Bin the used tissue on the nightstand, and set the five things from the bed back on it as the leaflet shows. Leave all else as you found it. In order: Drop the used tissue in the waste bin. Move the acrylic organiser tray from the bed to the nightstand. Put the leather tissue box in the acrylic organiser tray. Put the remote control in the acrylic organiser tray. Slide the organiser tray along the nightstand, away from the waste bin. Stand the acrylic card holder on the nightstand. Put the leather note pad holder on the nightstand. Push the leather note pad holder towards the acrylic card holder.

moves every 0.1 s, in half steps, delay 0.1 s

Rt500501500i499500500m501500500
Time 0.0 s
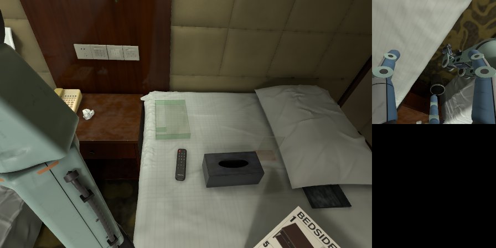C545 R475661275501600500401501488142t500418647i571541647m429541647e453514285

R511488527502484499500t500512500i490494500m510494500
R529468572502458499500
R534458595500446500500t500510499i491495499m509495499
R530460593498448501500t500507499i491495499m509495499
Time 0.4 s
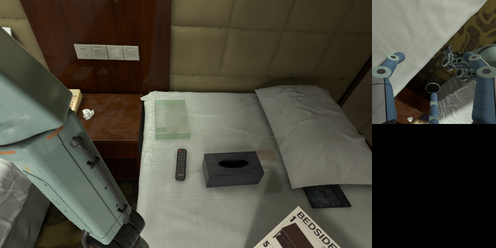C545 R480655288501600500407501464123t500430647i560535647m440535647e447511291

R521468591498448501500t500506500i490495500m510495500
R512474595498446501500t500505500i490494500m510494500
R502480606500442500500t500506500i495497500m505497500
R492484619503436500500t500507500i496497500m504497500
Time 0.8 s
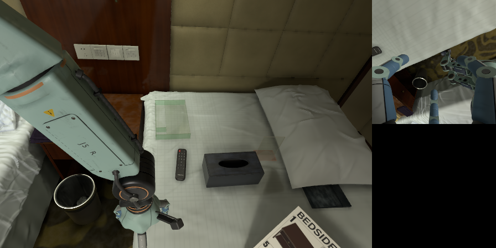C545 R483649310501600499430500429102t500438646i550529647m450529647e440511300

R481490627501434502500t500503500i499499500m501499500
R471494638501428502500t500505500i486492499m514492499
R463498634501430502500t500503500i499500500m501500500
R460500621503438500500t500505500i495497500m505497500
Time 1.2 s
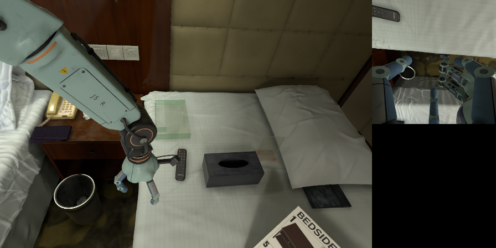C545 R477647340500600499476499403086t500444646i542524646m458524646e434514311

R457500610503440500500t500501500i506503500m494503500
R454500606501440502500
R445502602501440502500
R437502601501440502500
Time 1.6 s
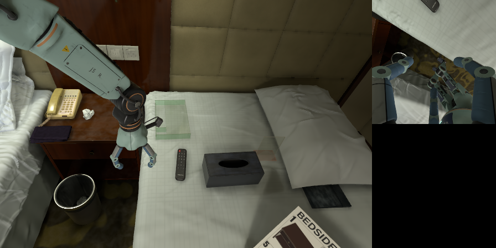C545 R466647364501600499522499402093t500445647i547527646m453527646e428518321

R433500596501440502500
R426500597501438502500
R418502593501438502500
R411500591501436502500
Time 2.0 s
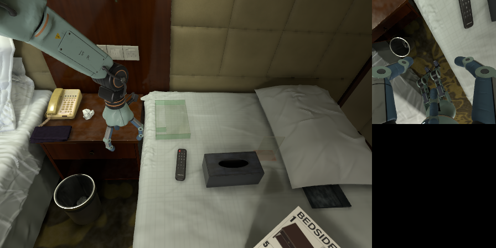C545 R449647385501600499564499423094t500445647i548527646m452527646e420524330

R406500587501436502500
R403500587501436502500
R399500585501434502500
R393500584501432502500
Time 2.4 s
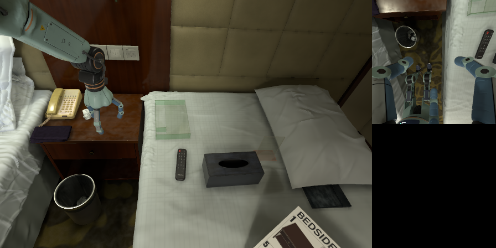C545 R428647404501600499593499464094t500445647i548527646m452527646e410531338

R394500579501434502500
R392500573501434502500
R394500566501438502500
R395500558500440503500
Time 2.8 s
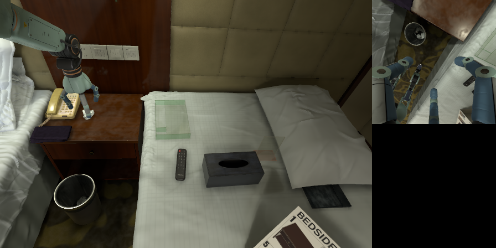C545 R404647420501600500599499513094t500445647i548527646m452527646e399540345

R399502549500444503500
R403502541501446502500
R396500536501446502500
R390500531501444502500
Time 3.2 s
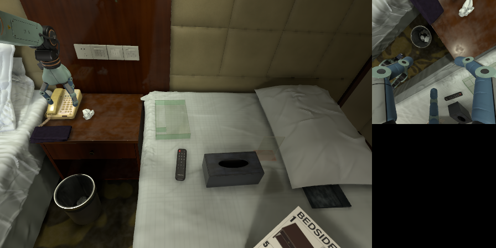C545 R381647430500600499585500553094t500445647i548527646m452527646e388551350

R384500531501440502500
R382500532500440500500
R413502523500458500500
R462502510501482502500
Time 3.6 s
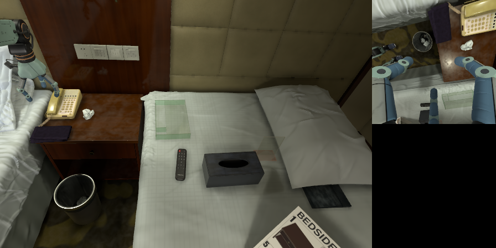C545 R356647436501600500555500584094t500445647i548527646m452527646e376566353

hold
hold
hold
hold
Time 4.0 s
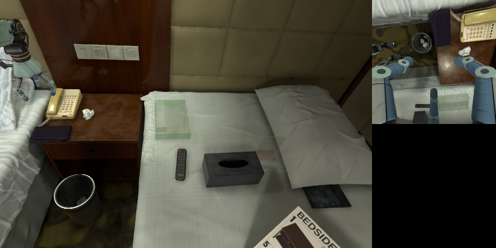C545 R357647436500600500554500584094t500445647i548527646m452527646e376567353

hold
R501500502
hold
hold
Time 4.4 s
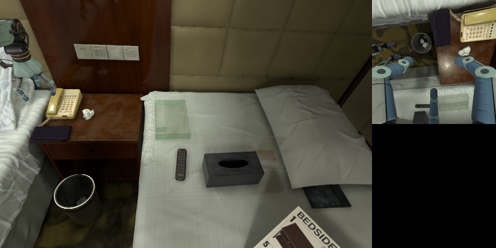C545 R357647436500600500555500584094t500445647i548527646m452527646e376567353

hold
B505499499
B518497497
B533495494
B542493492
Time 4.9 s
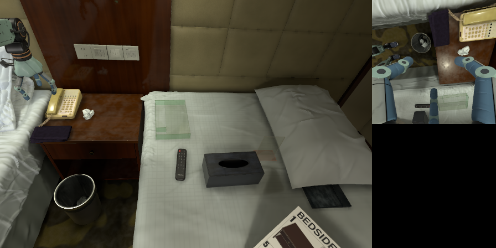C545 R358646440500600501555499583094t500445647i548527646m452527646e377567360

B541493492
B530495495
B513498498
hold
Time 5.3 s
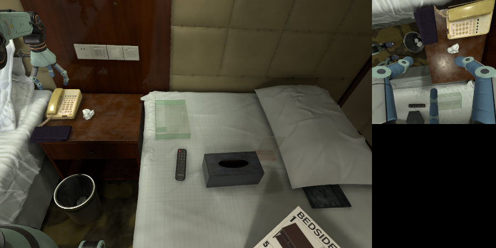C545 R362648459500600500557500582094t500445647i548527646m452527646e379567374

B498500500
B501500500
B504500499
B505499499
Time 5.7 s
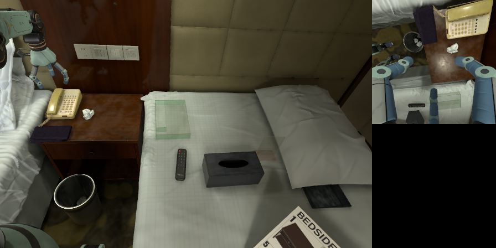C545 R362647458500600500557500582094t500445647i548527646m452527646e379567374

B506499499
B507499499
B507499499
B508499499
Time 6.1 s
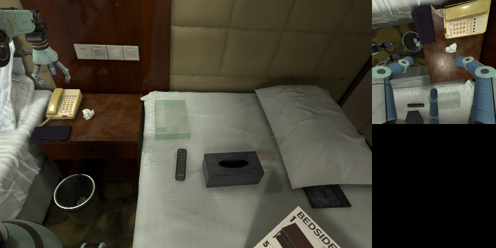C545 R363647461500600500557500582094t500445647i548527646m452527646e380567377

B508499498
B509498498
B509498498
B510498498
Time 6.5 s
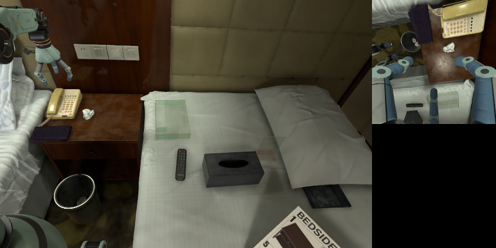C545 R364647465500600500558500582094t500445647i548527646m452527646e380567381

B510499498
B510499498
B510498498
B511498498
